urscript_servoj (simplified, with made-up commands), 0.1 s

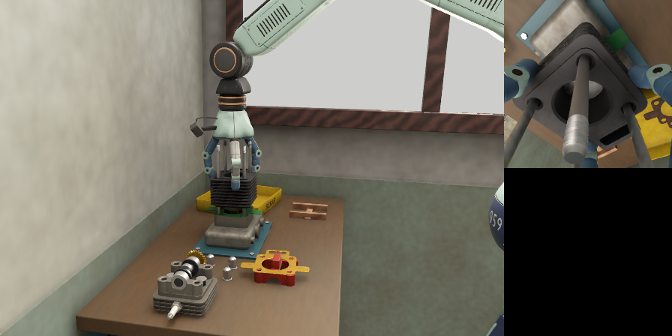R joints 16 52 70 3 53 63, 586 -175 143, -1 1 -100, 16 -99 -1, 85, tips 0 -55 146, 39 25 146, -42 26 146. Torso joints 299. Base. Camera 520 792 411, 2 -97 -25, -100 -3 1
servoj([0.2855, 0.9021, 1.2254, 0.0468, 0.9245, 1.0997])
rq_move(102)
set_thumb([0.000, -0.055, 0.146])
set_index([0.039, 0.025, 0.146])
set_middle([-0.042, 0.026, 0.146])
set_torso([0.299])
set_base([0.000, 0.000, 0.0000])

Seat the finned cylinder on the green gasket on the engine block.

servoj([0.2807, 0.8960, 1.2478, 0.0413, 0.8981, 1.1101])
rq_move(128)
set_thumb([0.000, -0.019, 0.138])
set_index([-0.003, -0.001, 0.126])
set_middle([0.000, 0.000, 0.128])
set_base([0.000, 0.000, 0.0001])
